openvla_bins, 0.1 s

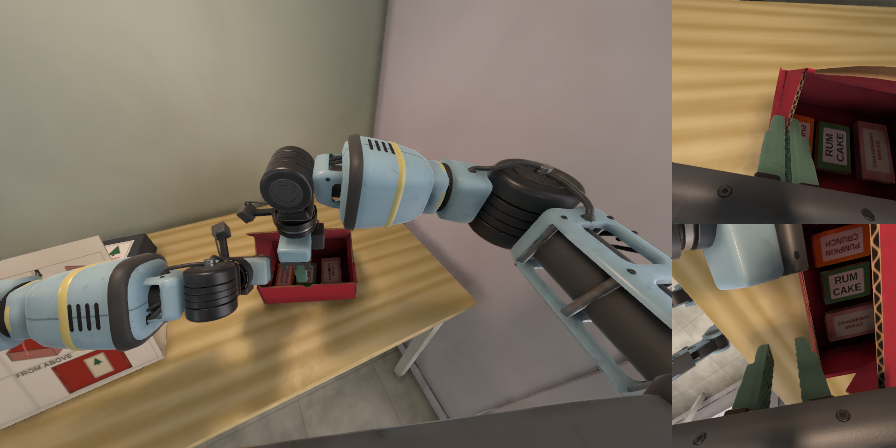R -67 92 450, -2 74 67, -3 -67 74, 22. L -188 86 540, -2 -6 100, 100 -2 2, 2. Base. Camera 574, 0 -73 -68

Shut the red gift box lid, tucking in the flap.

128 134 130 128 128 128 51 128 128 128 128 128 128 3 128 128 128
